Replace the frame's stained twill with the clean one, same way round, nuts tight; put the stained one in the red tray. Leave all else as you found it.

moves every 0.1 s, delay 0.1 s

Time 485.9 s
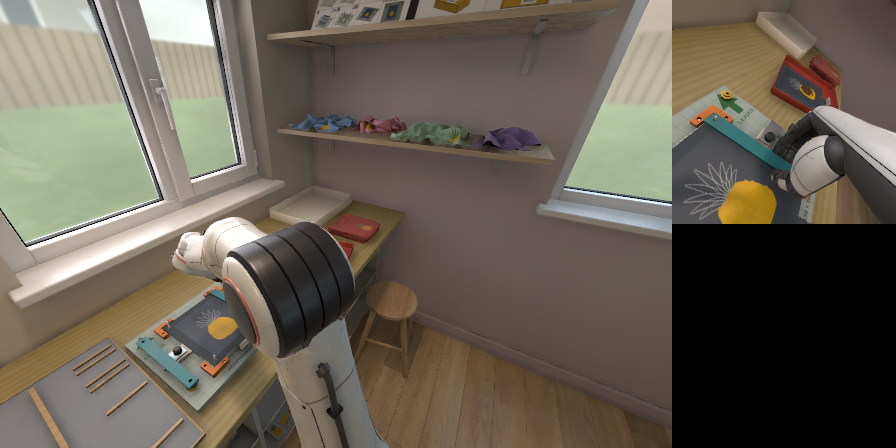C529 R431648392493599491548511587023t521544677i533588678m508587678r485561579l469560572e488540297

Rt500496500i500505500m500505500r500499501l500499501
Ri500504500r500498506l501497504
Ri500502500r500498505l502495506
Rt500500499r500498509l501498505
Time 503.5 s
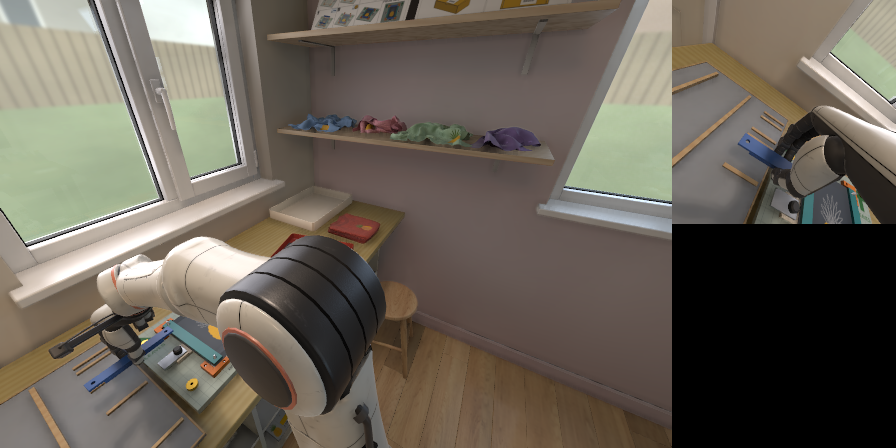C529 R380638352498600498414499551019t521546676i533587678m509587678r485560580l469559572e492537287

R513499552
R512499552502501500500
R512500553
R512499553502500500500
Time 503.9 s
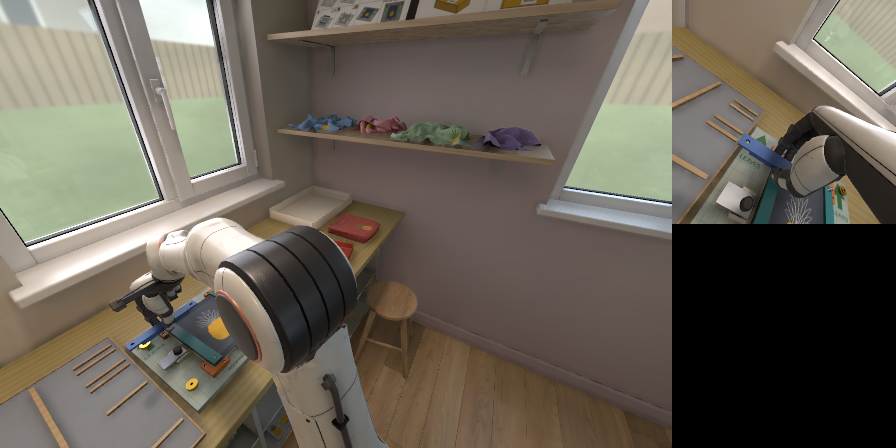C529 R385638372498600499414499551019t521546676i533587678m509587678r485560580l469559572e489539293

R512499551
R510504541
R506512525
R503512511502501499500
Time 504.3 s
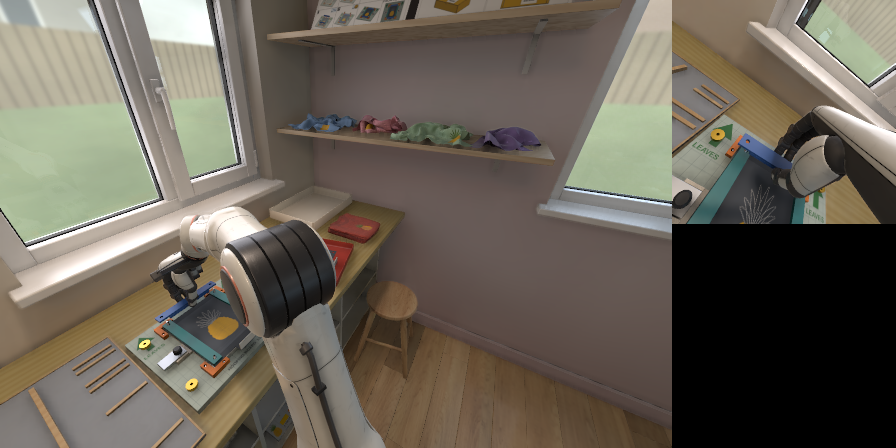C529 R389641393498600499414499551019t521546676i533587678m509587678r485560580l469559572e483544306

R502506503
R501499499501500500500
hold
R500499499
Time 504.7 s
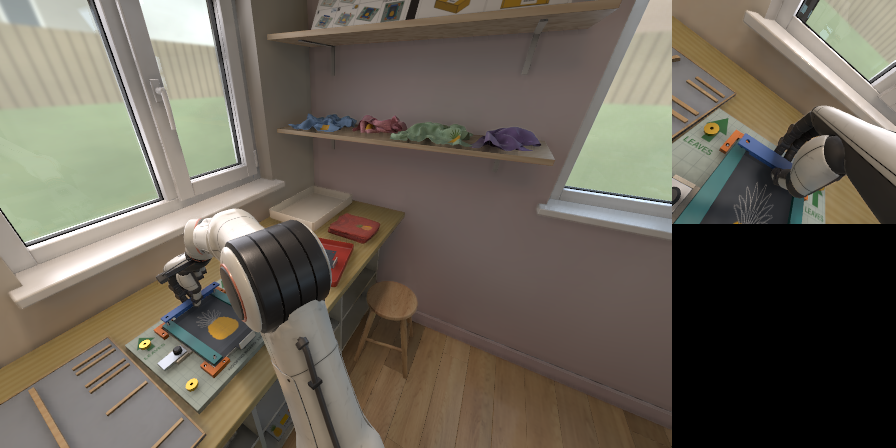C529 R390642394499600500414499551019t521546676i533587678m509587678r485560580l469559572e483544306

hold
hold
R500499498
hold
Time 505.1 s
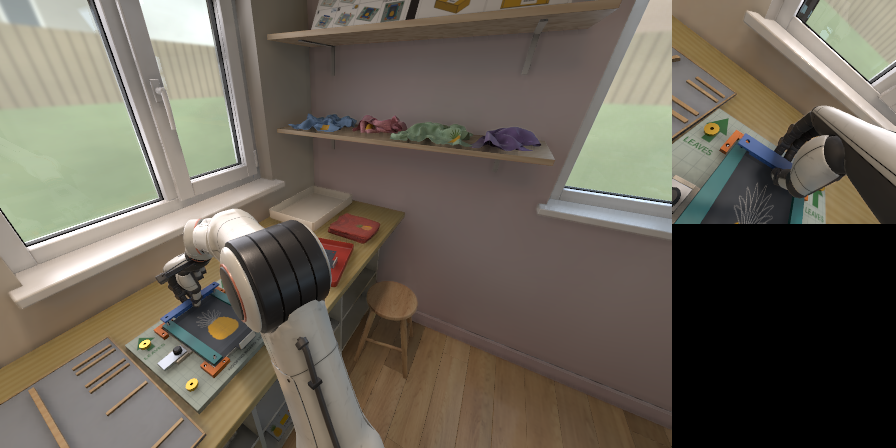C529 R389643394499600501414499551019t521546676i533587678m509587678r485560580l469559572e483544306

hold
hold
R501500499500500501500
R501502498
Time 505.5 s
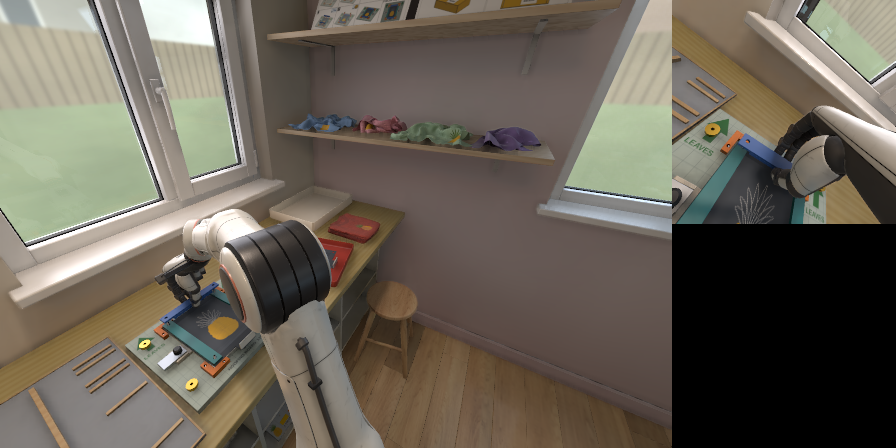C529 R389643394498600501414498551019t521546676i533587678m509587678r485560580l469559572e483544306

R502504498500500501500
R501503498
R500502500
R500502501
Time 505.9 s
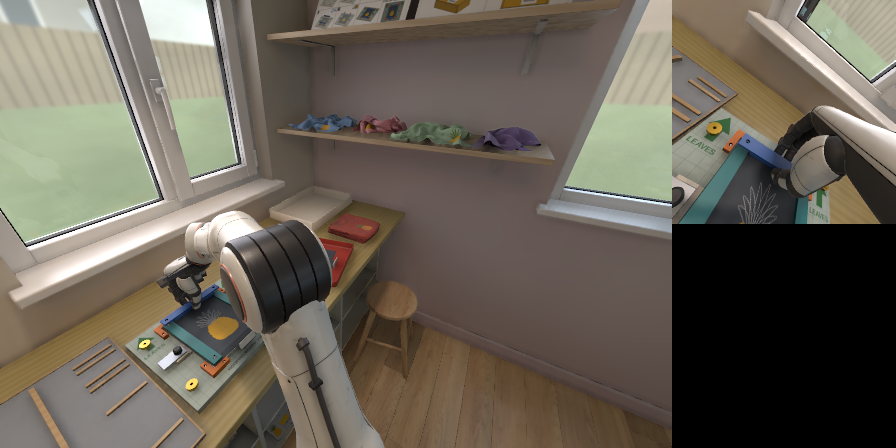C529 R389644393498600501414498551019t521546676i533587678m509587678r485560580l469559572e483544306

R501503501
R501503500
R501503499
hold
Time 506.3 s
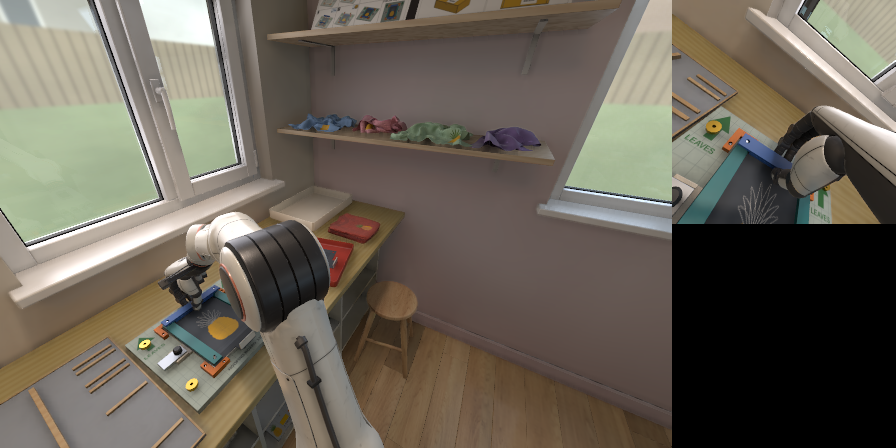C529 R389646394498600501414498551019t521546676i533587678m509587678r485560580l469559572e482545307

R501500499
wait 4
R501498500
hold
hold
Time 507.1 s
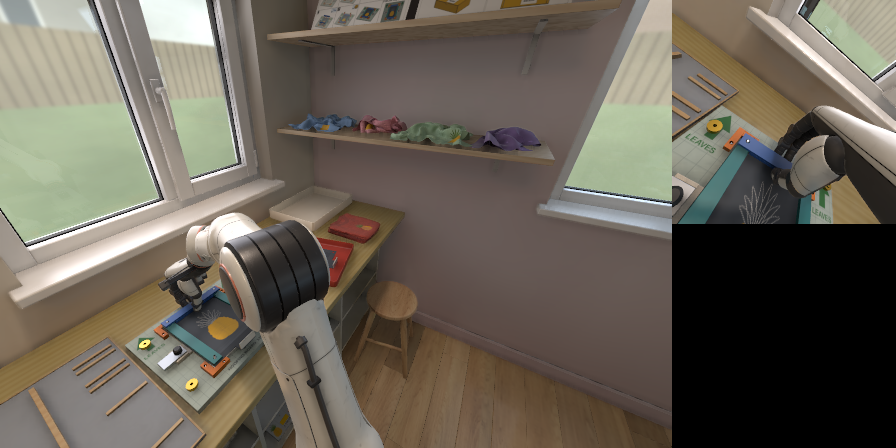C529 R389646394498600501414498551019t521546676i533587678m509587678r485560580l469559572e482545307

hold
R501499500499500499500
R501501500499500498500
R500502500498500497500
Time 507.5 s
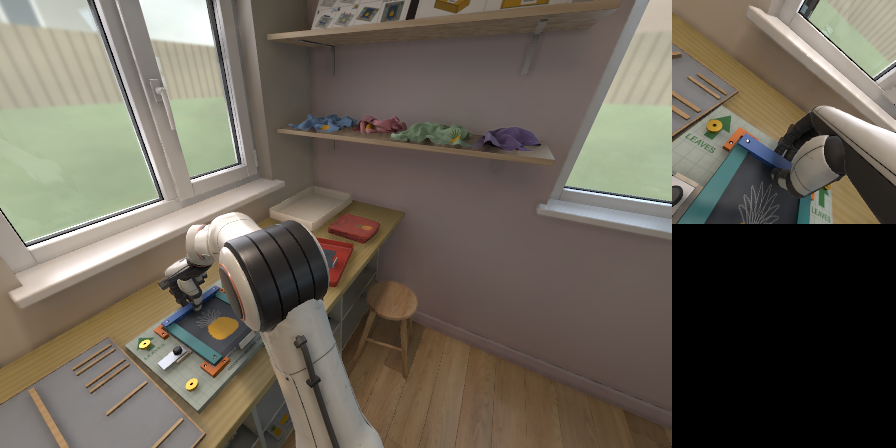C529 R389646394499600500414499551019t521546676i533587678m509587678r485560580l469559572e482545307

R500502500498500497500
R500501500498500497500
hold
hold
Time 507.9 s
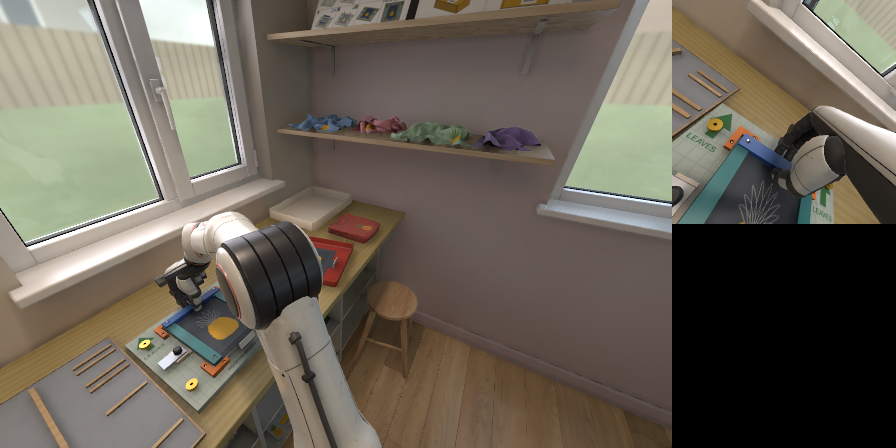C529 R389647394503600497414505551019t521546676i533587678m509587678r485560580l469559572e480546309

R501499499501500501500
hold
hold
R501499500
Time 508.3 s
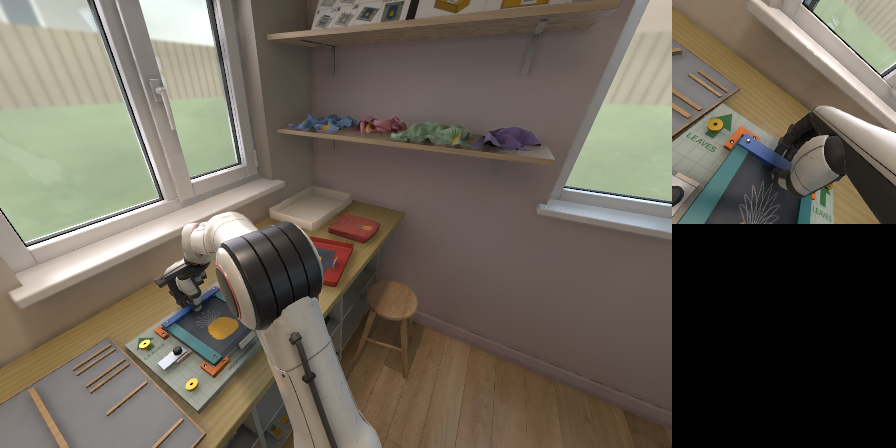C529 R389647394503600497414504551019t521546676i533587678m509587678r485560580l469559572e480546309

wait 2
R501499500500500501500t501512497i499493498m500494498
Rt500501500i500499500m500499500
Rt500499500i500501500m500501500
R501500499t500499500i500502500m500502500
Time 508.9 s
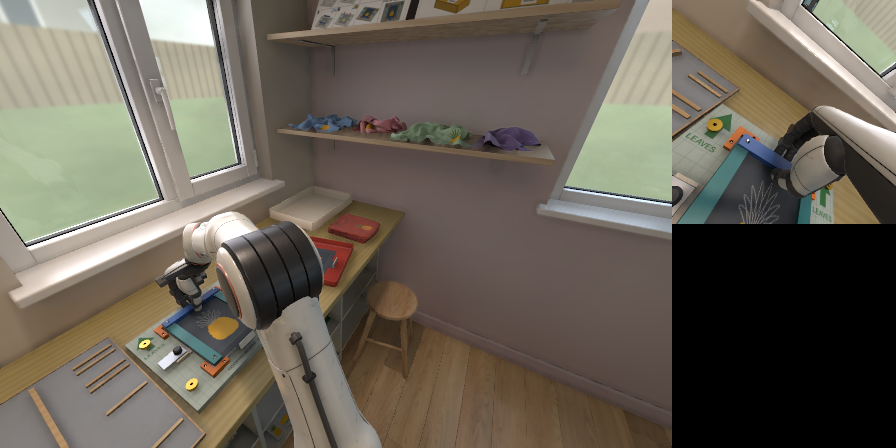C529 R389647394502600497414503551023t521544677i534588679m509589678r485560580l469559572e481546309

Rt500498500i500502500m500502500
Rt500497500i500502500m500502500
Rt500495500i500504500m500504500r500498503l500499502
Rt500495500m500503500r500497509l501497507
Rt500495500r500500507l501498505
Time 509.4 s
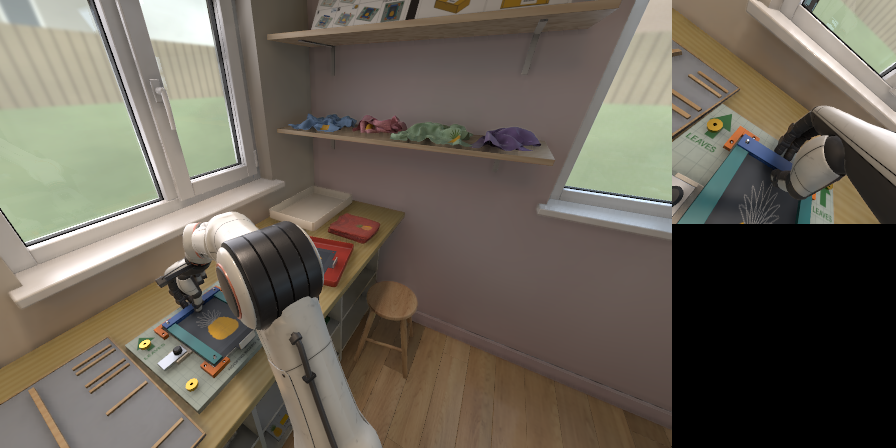C529 R389647394502600497414503551027t521543677i534591679m509591678r485560580l469559573e481546309

Ri500500499m500500499r500499504l502497505
Rt500497500r500500503l501498504
Rl501498504
Rr500500503
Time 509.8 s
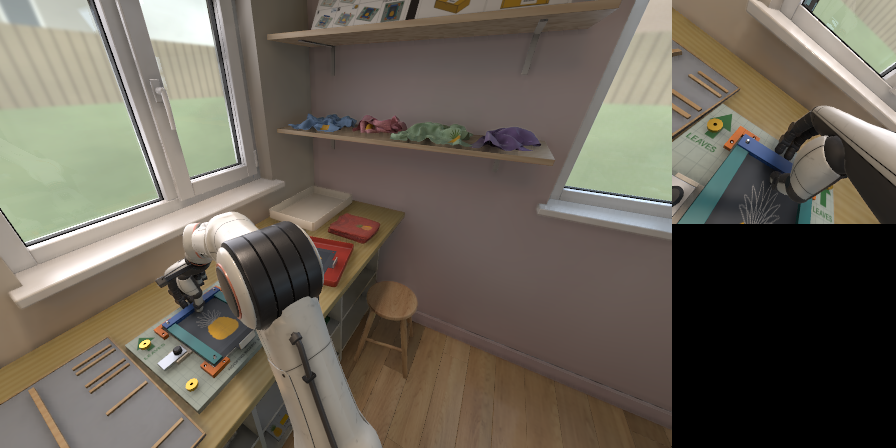C529 R389647394502600497414503551033t521539676i533592678m509593678r486558589l470555581e481546309

Rr500500503l500500502
R501493500501500501500t501500500r500500503l500501502
R501479499501500502500r500500503
R502469494501501503500t500502500l501501501
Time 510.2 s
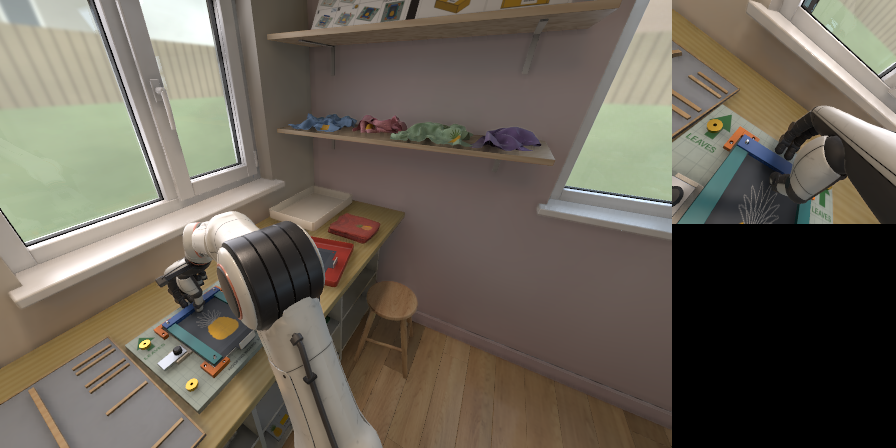C529 R389644393501600498414502551033t522538676i533592678m509593677r486558593l469555584e482545307

R501468482501501503500
R501476468501500503500
R500487456501500502500
R500497450500500501500
